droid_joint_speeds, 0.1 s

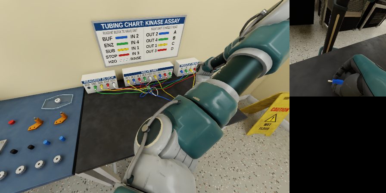R joints 47 137 -115 92 -37 77 36, -109 -522 30, -29 3 -96, 32 95 -6, 0, tips 14 36 125, 19 58 126, 7 45 63, -10 43 55, -22 42 51. Torso joints 644. Base. Head -72 46. Camera 73 -83 516, 21 -66 -72, -95 -31 0

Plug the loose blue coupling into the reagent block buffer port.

[0.02, -0.01, -0.05, -0.04, -0.01, 0.00, -0.05, 1.00, 0.000, 0.000, 0.000, 0.000, 0.000, 0.000, 0.000, 0.000, 0.000, 0.000, 0.000, 0.000, 0.000, 0.000, 0.000, 0.000, 0.000, 0.000, 0.00, 0.00, 0.00]
